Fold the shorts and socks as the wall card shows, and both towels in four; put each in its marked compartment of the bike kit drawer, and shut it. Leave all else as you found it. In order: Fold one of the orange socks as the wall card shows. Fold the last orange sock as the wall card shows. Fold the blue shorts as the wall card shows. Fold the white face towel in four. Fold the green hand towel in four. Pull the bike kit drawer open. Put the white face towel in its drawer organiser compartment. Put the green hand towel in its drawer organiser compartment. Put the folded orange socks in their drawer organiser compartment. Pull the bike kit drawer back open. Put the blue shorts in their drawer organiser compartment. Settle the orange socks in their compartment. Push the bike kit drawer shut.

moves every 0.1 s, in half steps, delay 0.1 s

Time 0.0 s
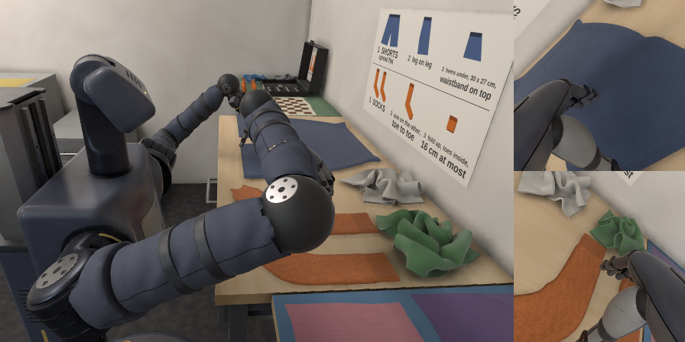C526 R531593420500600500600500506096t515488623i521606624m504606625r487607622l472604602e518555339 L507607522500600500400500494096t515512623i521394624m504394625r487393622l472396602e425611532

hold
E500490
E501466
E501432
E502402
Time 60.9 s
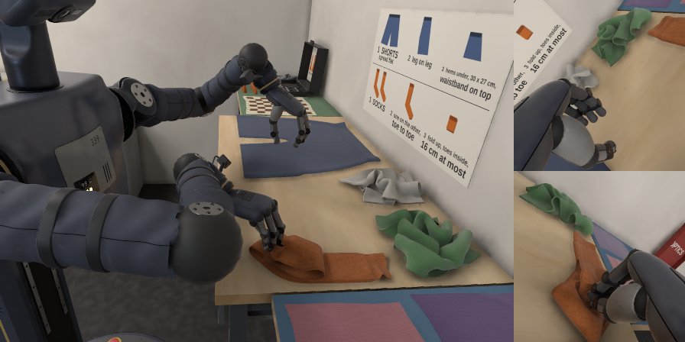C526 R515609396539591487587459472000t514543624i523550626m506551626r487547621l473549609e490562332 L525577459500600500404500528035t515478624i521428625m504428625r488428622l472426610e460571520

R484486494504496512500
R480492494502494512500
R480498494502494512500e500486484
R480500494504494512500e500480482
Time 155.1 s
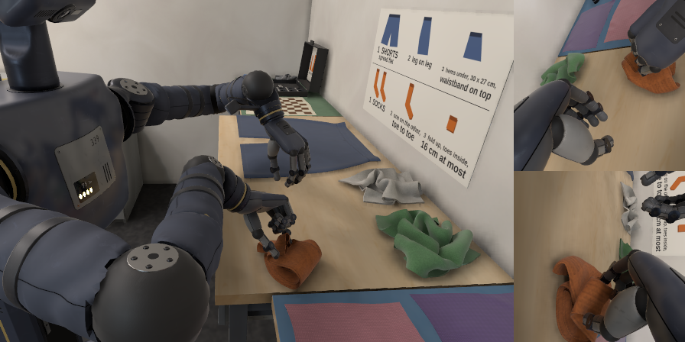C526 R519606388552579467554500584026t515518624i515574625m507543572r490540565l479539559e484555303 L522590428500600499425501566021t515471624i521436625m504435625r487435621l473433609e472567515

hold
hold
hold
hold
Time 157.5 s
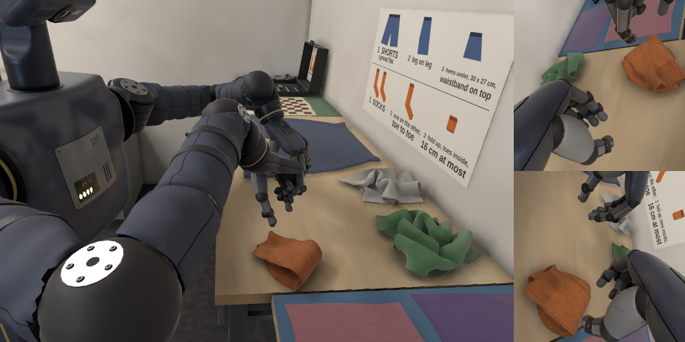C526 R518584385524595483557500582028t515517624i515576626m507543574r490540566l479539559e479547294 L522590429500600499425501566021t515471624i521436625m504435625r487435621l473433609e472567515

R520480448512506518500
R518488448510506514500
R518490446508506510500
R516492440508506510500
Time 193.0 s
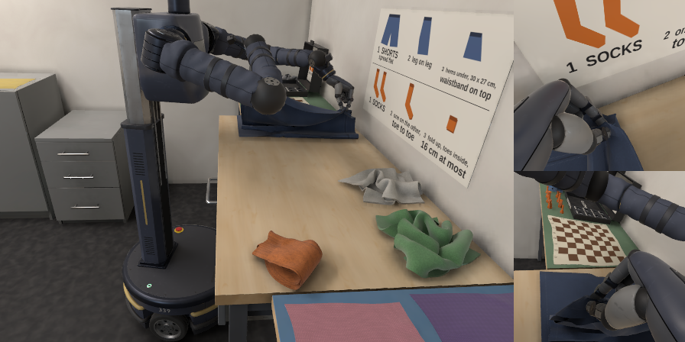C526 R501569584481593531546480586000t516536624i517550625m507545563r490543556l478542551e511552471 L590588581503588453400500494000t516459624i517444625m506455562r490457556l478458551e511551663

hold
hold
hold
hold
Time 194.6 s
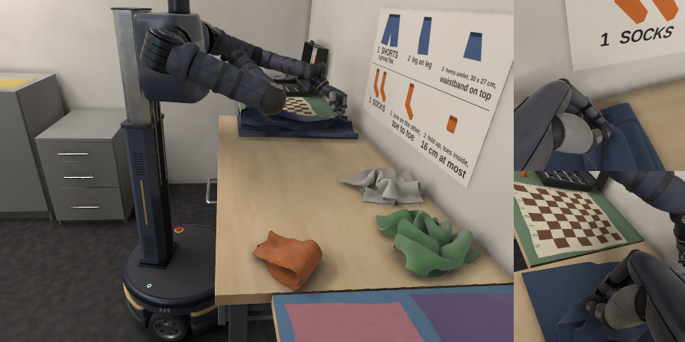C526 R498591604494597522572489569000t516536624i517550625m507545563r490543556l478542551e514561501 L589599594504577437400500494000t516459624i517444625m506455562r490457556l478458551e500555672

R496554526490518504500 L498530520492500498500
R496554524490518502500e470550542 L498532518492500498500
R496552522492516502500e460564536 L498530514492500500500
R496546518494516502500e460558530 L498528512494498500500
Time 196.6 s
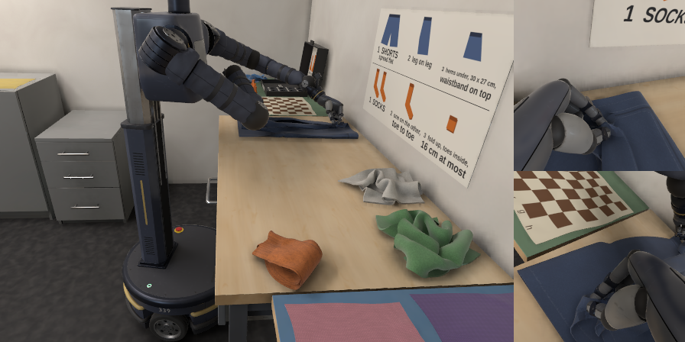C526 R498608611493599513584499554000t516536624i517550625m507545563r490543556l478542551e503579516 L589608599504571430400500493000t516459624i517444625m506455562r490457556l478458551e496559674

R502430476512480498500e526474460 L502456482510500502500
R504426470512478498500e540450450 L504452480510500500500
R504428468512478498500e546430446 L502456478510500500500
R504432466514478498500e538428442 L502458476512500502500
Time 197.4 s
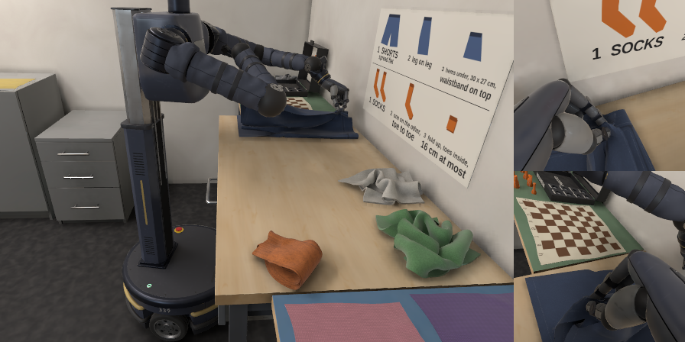C526 R499579598490595528564485575000t516536624i517550625m507545563r490543556l478542551e514561494 L589591590504581442400500493000t516459624i517444625m506455562r490457556l478458551e502553671

R508442454504488504500 L504470472512500500500
R508444450502490504500 L502470468512498502500
R508444444502490504500e494478444 L502468466510498502500e530480476
R506446438502490504500e488484440 L504470464510498500500
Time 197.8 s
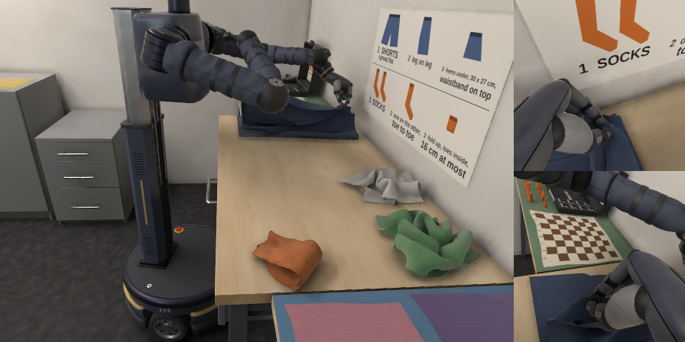C526 R500566588486594530557483580000t516536624i517550625m507545563r490543556l478542551e514555482 L590584584504586449400500492000t516459624i517444625m506455562r490457556l478458551e508551666

R508448436502490504500 L504474464512498500500
R508454434502488504500 L504476462512500502500
R508460432502488504500 L504480462512500502500
R508468432502490504500 L504484462512498500500
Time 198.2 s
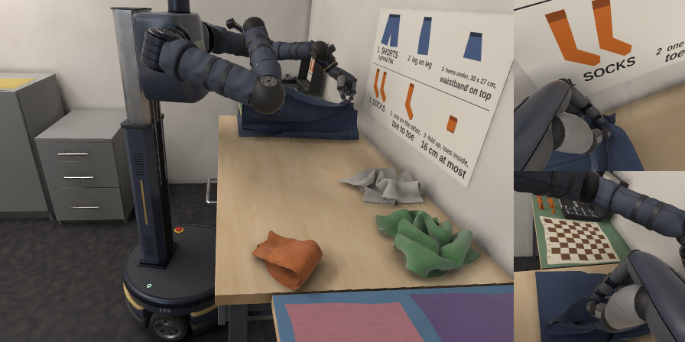C526 R502556573481593530551483584000t516536624i517550625m507545563r490543556l478542551e510551468 L591579576503590456400500492000t516459624i517444625m506455562r490457556l478458551e514547660

R510476430500490506500 L504488460510498500500
R508484430498496506500 L504492458508498500500
R508490430498502506500 L504496458508498500500
R508494430496504506500 L504496458508500500500
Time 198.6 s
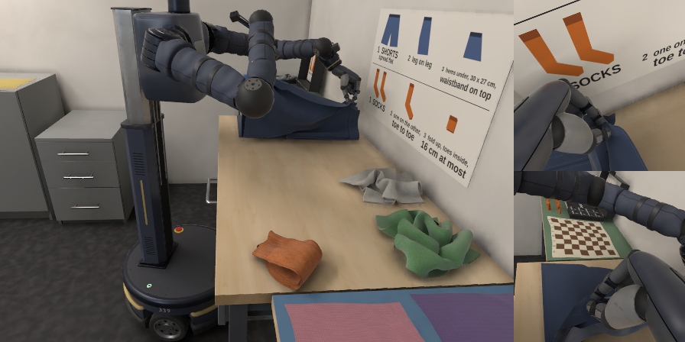C526 R503551558477593530548485586000t516536624i517550625m507545563r490543556l478542551e503549454 L592577567504593463400500490000t516459624i517444625m506455562r490457556l478458551e520545651

R508496428494506506500 L504496456506500502500
R508498432494508506500 L506498458506500502500
R508498438496506506500 L506498462506500500500
R506498452496504504500 L504498468e512490472
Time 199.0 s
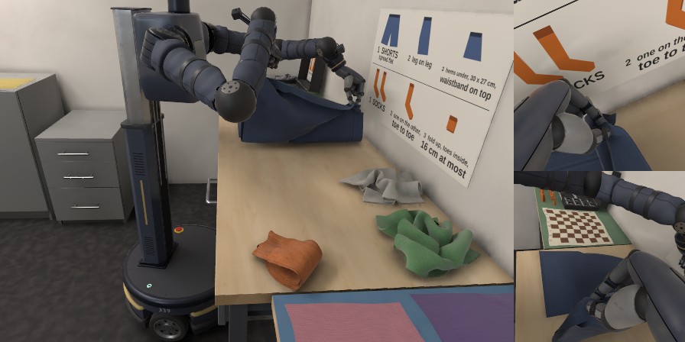C526 R505550543474592528553490584000t516536624i517550625m507545563r490543556l478542551e492549442 L593577558503595468400500490000t516459624i517444625m506455562r490457556l478458551e525544642

R504498466 L502500478502500500500
R502500482498502502500 L500500490
hold
hold
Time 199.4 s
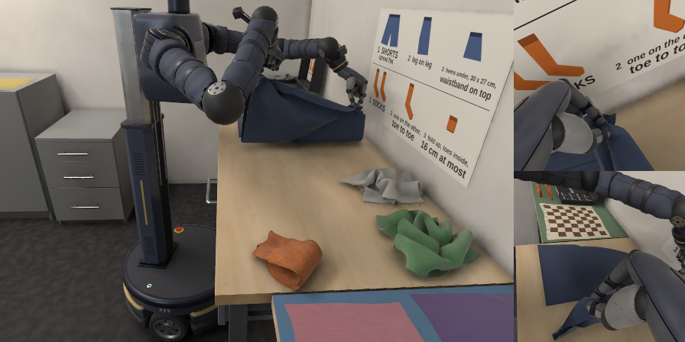C526 R506550536473592527555492583000t516536624i517550625m507545563r490543556l478542551e486548436 L593577554503595469400500490000t516459624i517444625m506455562r490457556l478458551e527542637

hold
hold
hold
hold
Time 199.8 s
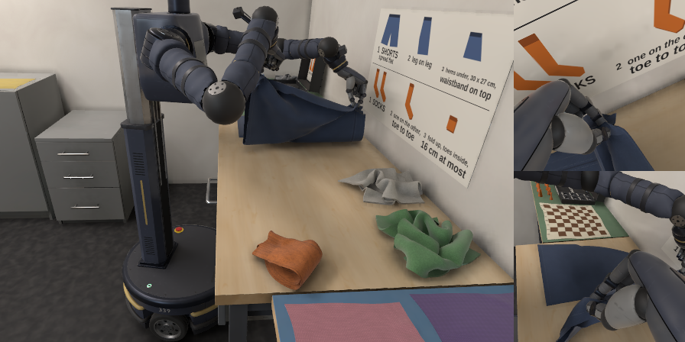C526 R506550536473592527555492583000t516536624i517550625m507545563r490543556l478542551e486548436 L593577554503595469400500490000t516459624i517444625m506455562r490457556l478458551e527542637

hold
hold
hold
hold
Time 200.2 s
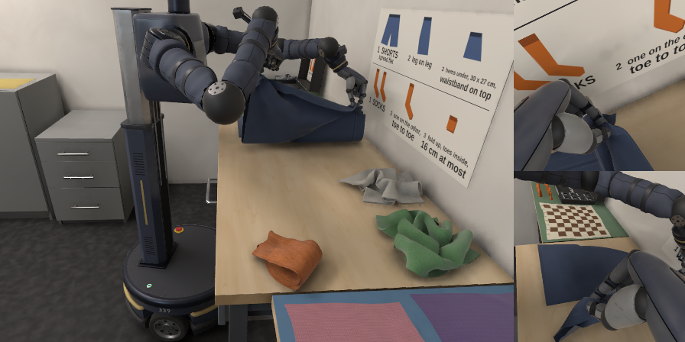C526 R506550536473592527555492583000t516536624i517550625m507545563r490543556l478542551e486548436 L593577554503595469400500490000t516459624i517444625m506455562r490457556l478458551e527542637

hold
hold
hold
hold
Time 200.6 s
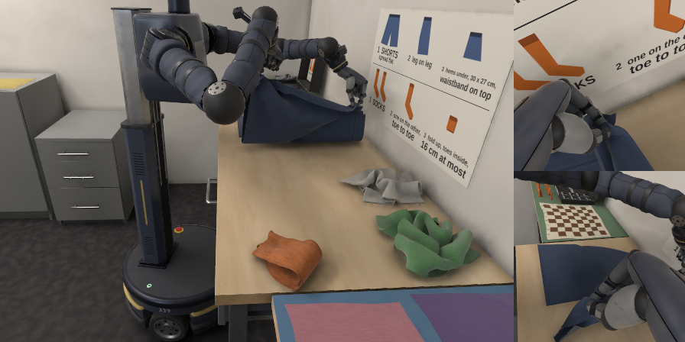C526 R506550536473592527555492583000t516536624i517550625m507545563r490543556l478542551e486548436 L593577554503595469400500490000t516459624i517444625m506455562r490457556l478458551e527542637

hold
hold
R498498514 L500498504
R496498530500500498500 L498500510498500500500
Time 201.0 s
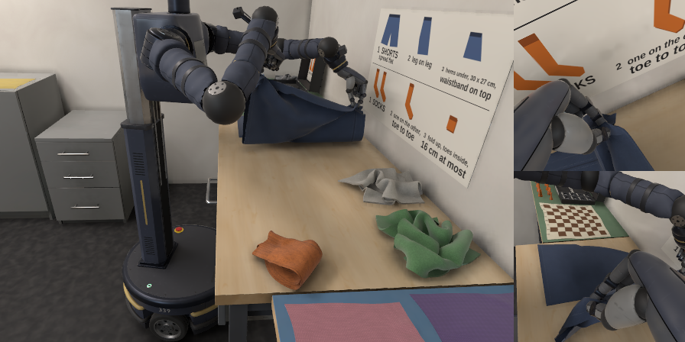C526 R506550536473592527555492583000t516536624i517550625m507545563r490543556l478542551e486548436 L593577554503595469400500490000t516459624i517444625m506455562r490457556l478458551e527542637

R494496546500500496500 L498500518494500498500
R492496556500500496500 L498500524494500498500
R490498560500502496500 L496500526494500500500
R492498558500502494500 L496500526494500500500
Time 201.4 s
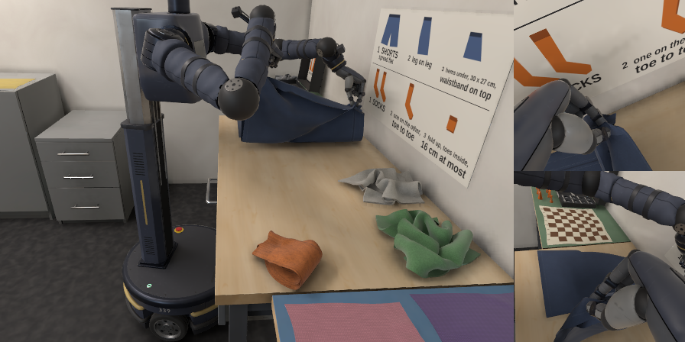C526 R505549547475593527555491583000t516536624i517550625m507545563r490543556l478542551e494548443 L593576558504594466400500490000t516459624i517444625m506455562r490457556l478458551e525543641

R492498554502500494500 L496500526494500500500
R492498552502500496500 L496498526494500500500
R492500550500502496500 L496500526494500500500
R492500550500502494500 L496500526492500498500
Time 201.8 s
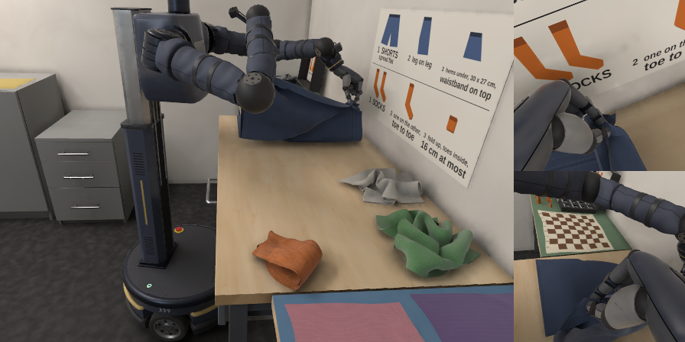C526 R503549559478594528555489583000t516536624i517550625m507545563r490543556l478542551e503546453 L592576564504592462400500490000t516459624i517444625m506455562r490457556l478458551e522545647

R492500548500502494500 L496500528492500498500
R492504546500504496500 L496502530492500500500
R492516542498508496500 L496510530490502500500
R492528540498510494500 L496518530488502498500
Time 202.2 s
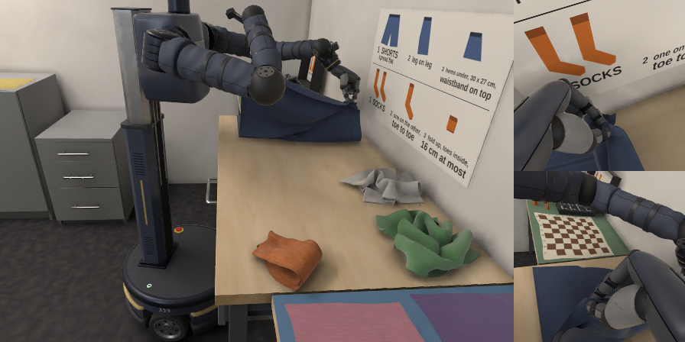C526 R502550569482594527557487581000t516536624i517550625m507545563r490543556l478542551e510544463 L591577570504590456400500490000t516459624i517444625m506455562r490457556l478458551e519546653

R490538540498510494500 L496522532488502498500e472512536
R490544538498510496500 L496526532488502500500e474510532
R492546538496510496500 L496528530488502500500e474512530
R494544538496510496500 L496526528490500498500
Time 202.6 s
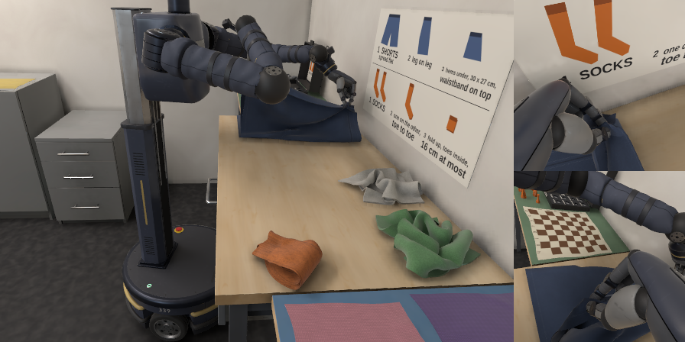C526 R500559578487596526562487577000t516536624i517550625m507545563r490543556l478542551e514545472 L591582576504585448400499492000t516459624i517444625m506455562r490457556l478458551e513549661

R496542538496510496500 L496524528490500498500
R494540536496510498500 L498522526490502498500
R494540536494510500500 L498524526492502500500
R496542536494508500500 L496524524492500500500
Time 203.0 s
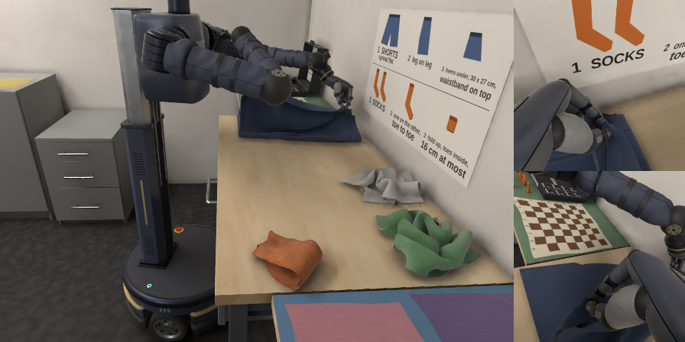C526 R500569586491597524568489573000t516536624i517550625m507545563r490543556l478542551e516549483 L590587582504581442400500493000t516459624i517444625m506455562r490457556l478458551e508552666

R496542534494508498500 L498524524492500500500
R496542534494510498500 L498526524490502498500
R494542534496510500500 L498524524490500498500
R496544534496508500500 L498524522492500500500
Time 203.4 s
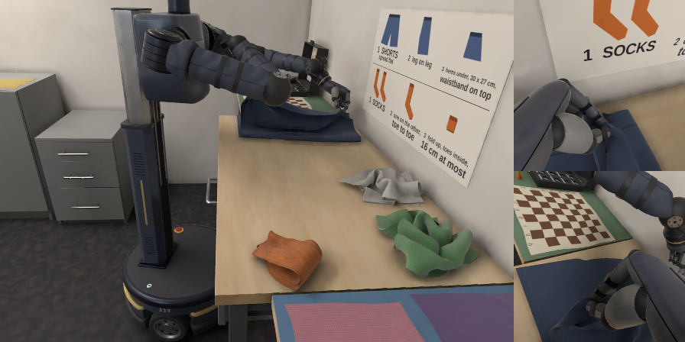C526 R499578594493598520573491568000t516536624i517550625m507545563r490543556l478542551e517552494 L590593587504577436400500493000t516459624i517444625m506455562r490457556l478458551e503554670

R496544532496508500500e496512540 L498524520492500500500
R496544530496510500500 L498526520492500500500
R496544530496510500500 L498524520492500498500
R496544530496508502500 L496524518492500498500
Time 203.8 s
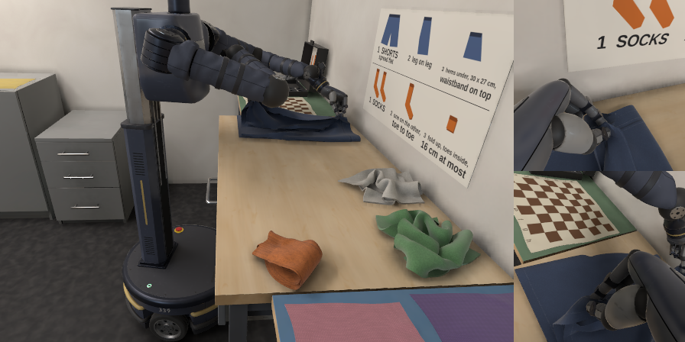C526 R498588601494598517577494563000t516536624i517550625m507545563r490543556l478542551e516556503 L589598591504573432400500493000t516459624i517444625m506455562r490457556l478458551e500556672

R498546528496508502500 L498524518492500500500
R498548526496510502500e482538532 L498526518492500500500
R498546526496510500500e474552530 L498526516492500500500
R496546526496508502500e468558528 L498526516494500500500
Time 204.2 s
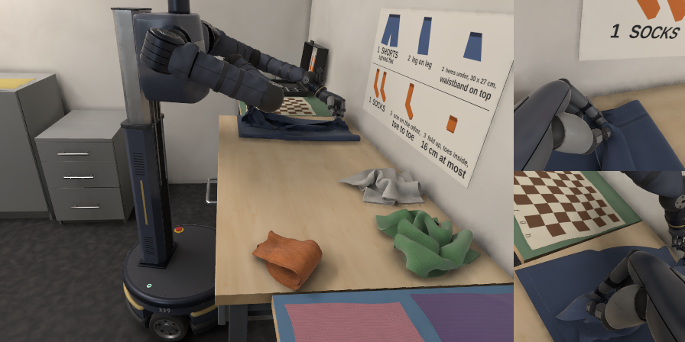C526 R498598607493599514581497558000t516536624i517550625m507545563r490543556l478542551e513562510 L589604595505569427400500494000t516459624i517444625m506455562r490457556l478458551e497558673

R496544524498508502500e466556524 L498522514494500498500
R498540520498508500500e466552520 L498520512494500500500
R498530516498506500500e470540516 L498514508494500500500
R500522510498504500500e478526510 L498510506
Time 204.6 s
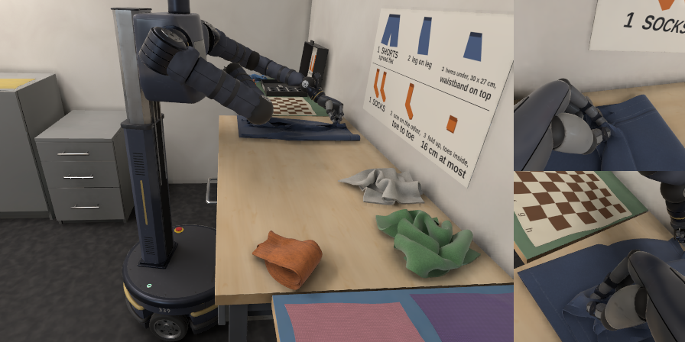C526 R497608612493599512584500554000t516536624i517550625m507545563r490543556l478542551e506574516 L589608598505565424400500494000t516459624i517444625m506455562r490457556l478458551e495560674

R500512504e488514506 L500506502
hold
hold
hold
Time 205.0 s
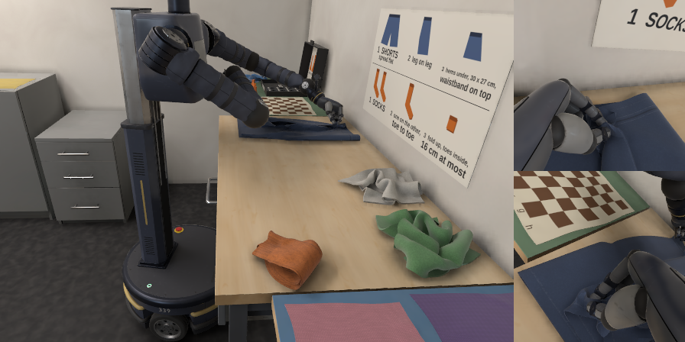C526 R498610613493599512585500553000t516536624i517550625m507545563r490543556l478542551e503578517 L589609599505564424400500494000t516459624i517444625m506455562r490457556l478458551e495561674

R498498506 L498500506496500500500
R496498510e488512512 L498498512494500500500
R494498512e482520514 L500498516492500498500
R494498512e484516512 L500498516492500498500
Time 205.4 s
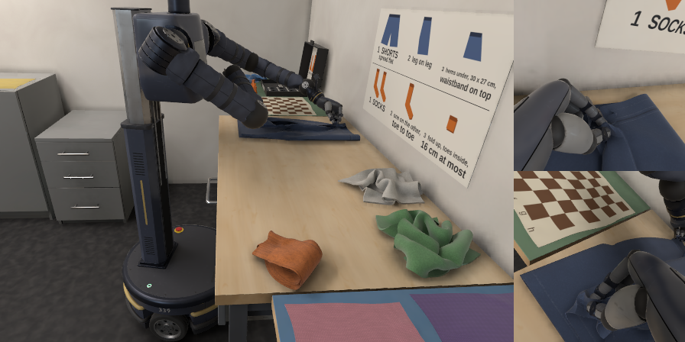C526 R497609614493599512585500553000t516536624i517550625m507545563r490543556l478542551e502579519 L589609600505562422400500494000t516459624i517444625m506455562r490457556l478458551e494562674

R496498512e490508512 L500500514492500500500
R496498510 L500500512492500500500
R498500506 L500500508
hold
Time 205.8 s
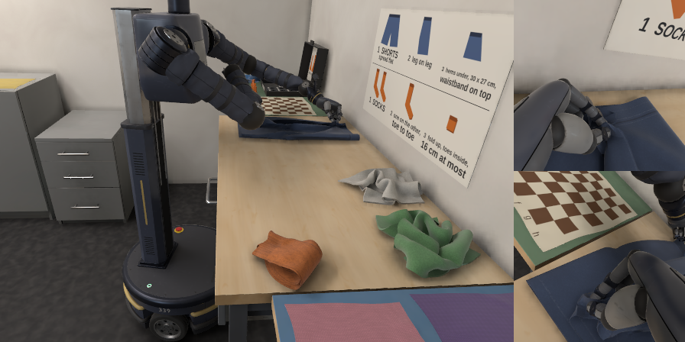C526 R496609617493599512585500553000t516536624i517550625m507545563r490543556l478542551e500581521 L589609603505557418400500494000t516459624i517444625m506455562r490457556l478458551e491565674

hold
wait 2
Rt502521491i504480490m500500502r500500501l500499501 Lt502480490i503518491m500500502r500500501l500501501
Rt500501498i500503499m500499506r501497503l501498505 Lt500502498i500499498m500503504r500501504l501501504
Rt499483500i498521501m499499510r500498506 Lt500522501i499482501m500501509r500502508l501502507
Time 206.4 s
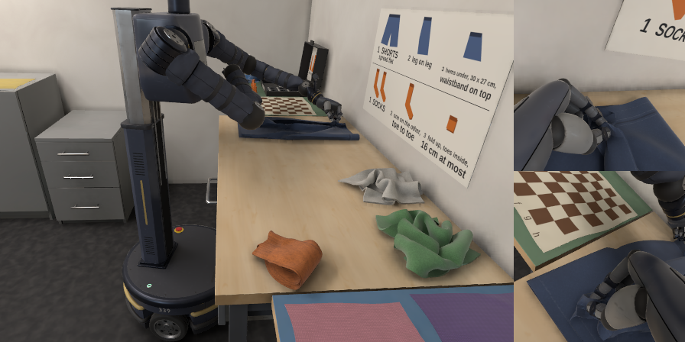C526 R496609617493599512585500553000t516536624i517550625m507545564r490543556l478542551e499581522 L589609603505557418400500494000t515459624i516444624m506455563r490457557l478459551e491566674

Rt499478501i499525501m499499509r500498508l501498507 Lt500526500i499477501m500501506r500501505l500501504
Rt499479501i499523500 Lt500523500i499479501
Rt500491500m500500502r500500504 Lt499510500i499491500m500500502r500500502l500500502
Rt500498500l500500501 Li500499500m500500504
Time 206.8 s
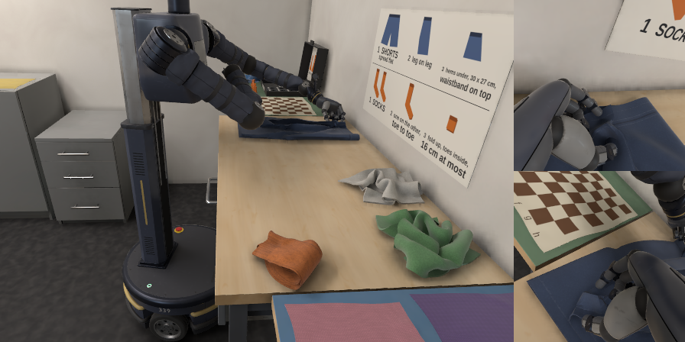C526 R496609617493599512585500553030t515515624i516577625m506543574r490540565l479539559e500581522 L589609603505557418400500494031t515485624i515421625m506457571r490459563l478460557e491566674

Lt500499500
Lt500499500r500500502l500500501
hold
Lr500501501
Ll501501501
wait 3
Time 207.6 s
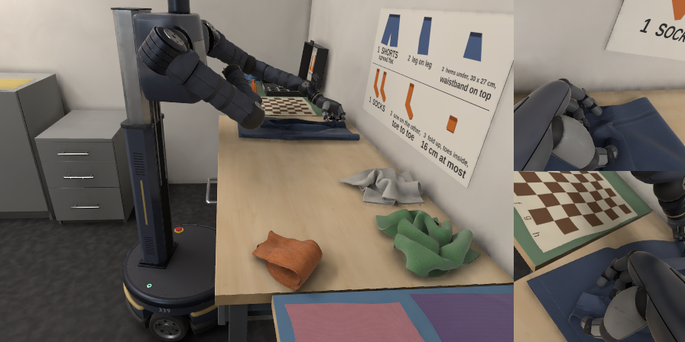C526 R496609617493599512585500553030t515515625i515578625m506543574r490540566l479539559e500581522 L589609603505557418400500494030t515484624i515422625m506457574r490460566l479461560e491566674

R500482504500498500500e514478506 L498490512504500500500
R500460506500496500500e528458508 L496476524508500500500
R502440500502490502500e528458500 L496460534516500500500
R506430490504484504500e528466484 L496448536522502502500
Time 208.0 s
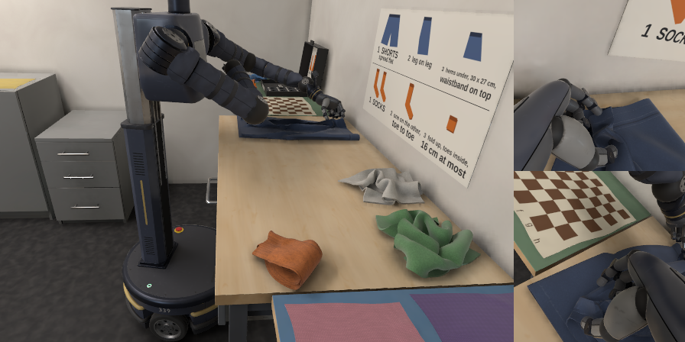C526 R496604617492599512584500555030t515515625i515578625m506543574r490540566l479539559e502577523 L588606607505561421400500493030t515484624i515422625m506457574r490460566l479461560e491563676

R512428468506480506500e546446456 L494436532530502504500
R518430448508478508500e560420428 L490432524534500504500
R524436434510476508500e555408404 L488436522536500502500
R526448428508476508500e537422396 L486444522534500502500
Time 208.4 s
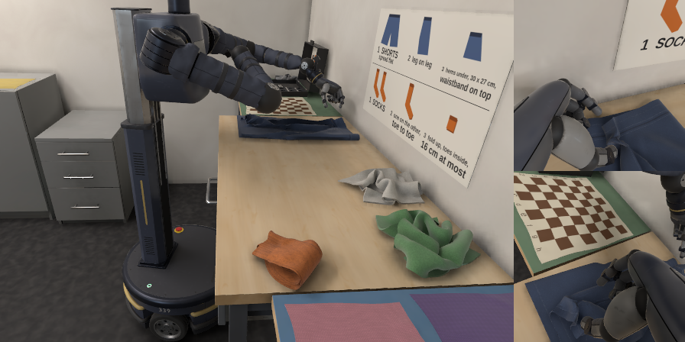C526 R499588610486598515574500567030t515515625i515578625m506543574r490540566l479539559e512564514 L587593614504577437400500494030t515484624i515422625m506457574r490460566l479461560e490550681

R524464430504482504500e517454404 L484458522528506500500
R524478434502488502500 L484470524522512500500
R524486434498492498500 L484478524518516500500
R526488432496494496500 L482480524514520498500
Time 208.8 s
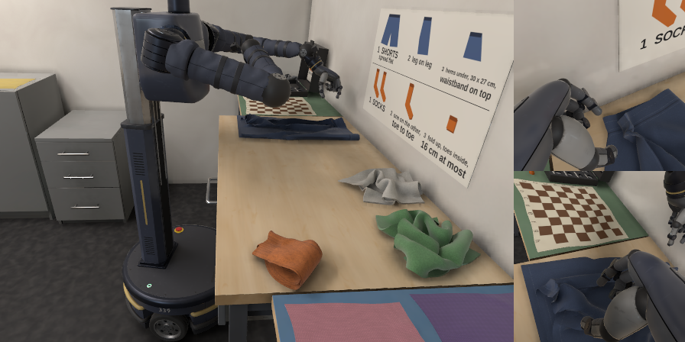C526 R504581595482597516566499575030t515515625i515578625m506543574r490540566l479539559e516553493 L583585620501588453400501499030t515484624i515422625m506457574r490460566l479461560e489544683

R526490432496496496500 L478480522512520498500
R526490430496498496500 L476482522512520498500
R526492426494498494500 L476484524514520498500
R527494424494496494500 L474486522514520496500
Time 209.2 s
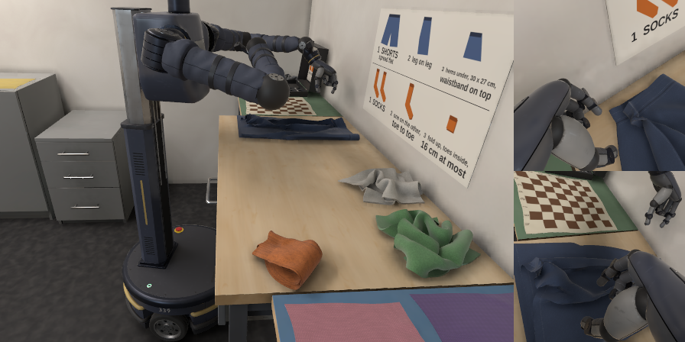C526 R510579579485598513564499577030t515515625i515578625m506543574r490540566l479539559e514551477 L578581626496593463401502515030t515484624i515422625m506457574r490460566l479461560e486541686

R529494424496496496500 L472488522512520498500
R531494422496496496500 L470488520512520498500
R531496418494496496500 L468490520514520498500
R531496418494498496500e458482424 L466492520514520498500
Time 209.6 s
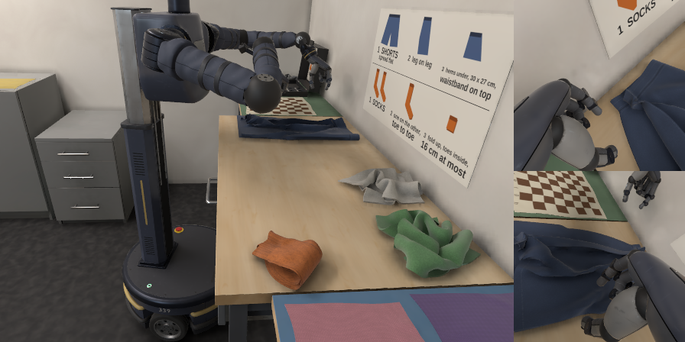C526 R517578562489599509561499579030t515515625i515578625m506543574r490540566l479539559e508548461 L572578631494596473404502529030t515484624i515422625m506457574r490460566l479461560e482539688

R531498422496498496500e456482432 L466494518512518498500
R528498430496496496500 L470496516510516498500
R522498444 L476498512508512500500
R516500460498500498500 L484500510506508500500
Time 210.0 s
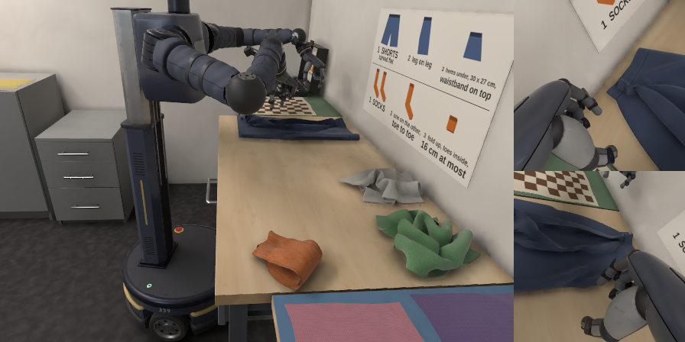C526 R523577545492600506560500580030t515515625i515578625m506543574r490540566l479539559e498545446 L565577635493598482409501542030t515484624i515422625m506457574r490460566l479461560e477537690

R510502480498500498500 L492502506
R504500494 L496502502500502500500
L500500500
hold
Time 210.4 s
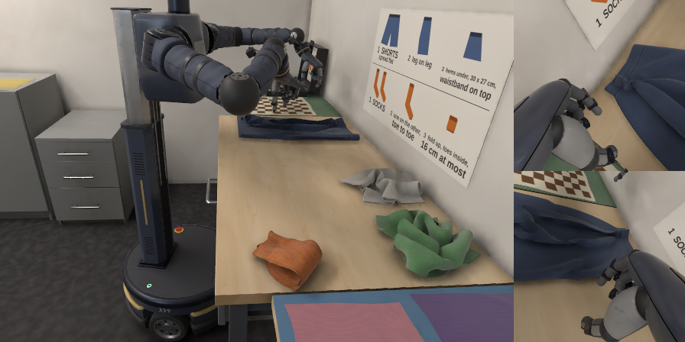C526 R525577541493600505559500580030t515515625i515578625m506543574r490540566l479539559e494545442 L564578636492598484410500544030t515484624i515422625m506457574r490460566l479461560e475536691

hold
hold
L494500492504508500500t500495500i500504500
L490500484506516502500
L486502476510524502500t500495500i500504500
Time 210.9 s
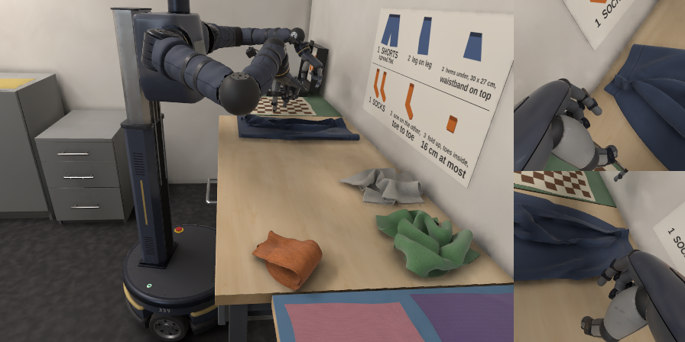C526 R525577541493600505560500580030t515515625i515578625m506543574r490540566l479539559e494544442 L563577636492599486411500546029t515483624i515423625m506457574r490460566l479461560e475536690

L480504470512530502500t500496500i500504500
L478504466512532502500t500500499i500501500e522498492
L480504466514534502500t500493499i500507499m500500499r500500499l500500499
L480506468514534502500t500498500i500502500m500499500r500499500l500499500
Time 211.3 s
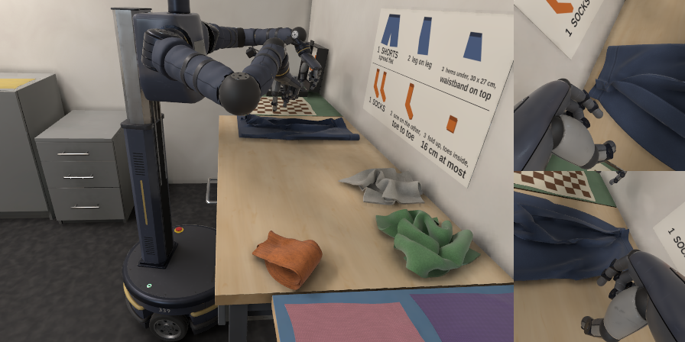C526 R525577541493600505560500580030t515515625i515578625m506543574r490540566l479539559e494544442 L559578630489599496423494564021t515478624i515428625m506457574r490460566l479461560e479537689

L480510466512534502500t500495499i500505499m500500499l500500499
L482510468512532502500t500501501i500499501m500500501r500500501l500500501
L482510468514532502500t500496499i500504499m500500499r500500499l500500499
L482512468514534502500t500503501i500498501m500500501r500501500l500500501
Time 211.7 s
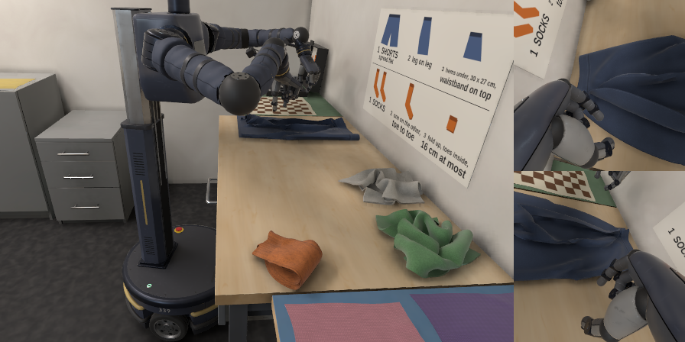C526 R525577541493600505560500580030t515515625i515578625m506543574r490540566l479539559e494544442 L555580623488599509442486580015t515474624i515432625m506457574r490459566l479461559e485538686

L482514468514534502500t500502500
L482514468514532502500t500503501r500500501
L482514468514532502500
L484518468516530504500
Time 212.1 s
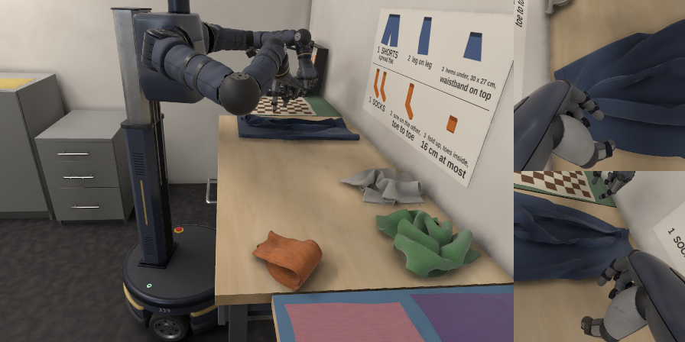C526 R525577541493600505560500580030t515515625i515578625m506543574r490540566l479539559e494544442 L550583616492597524466475591018t515476624i516430626m506457574r490460566l479461560e493540681

L484522468520530504500l500500499
L484528468522530502500
L484532468520528502500
L484536468520528502500
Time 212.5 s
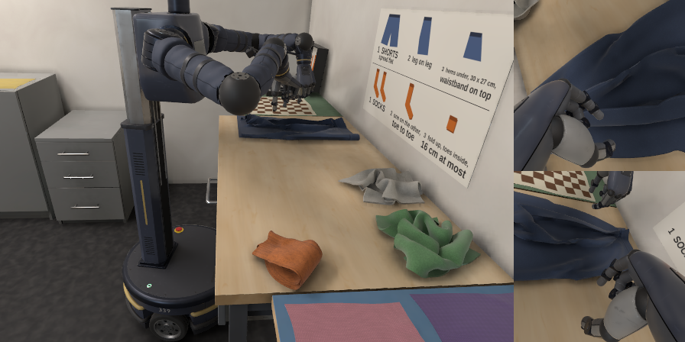C526 R525577541493600505560500580030t515515625i515578625m506543574r490540566l479539559e494544442 L547589610497592539488461591018t515476625i516430626m506457574r490460566l478461559e502542675

L484540470520528502500e536506466
L486540472520526502500
L488534476518524500500
L490528480512518500500
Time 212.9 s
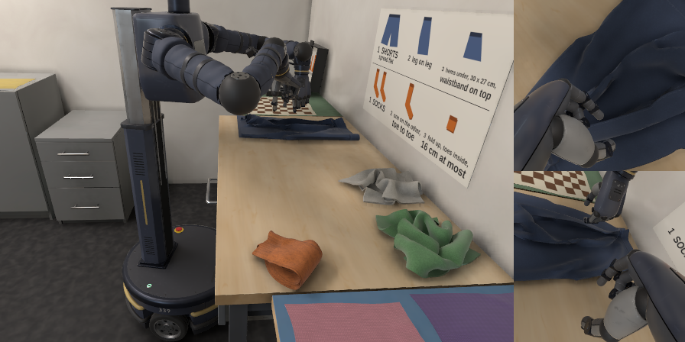C526 R525577541493600505560500580030t515515625i515578625m506543574r490540566l479539559e494544442 L544596605504586551505449586018t515476625i516430626m506457574r490460566l478461559e508544669

L494520486508514500500
L496510494
L498504498502502500500
hold
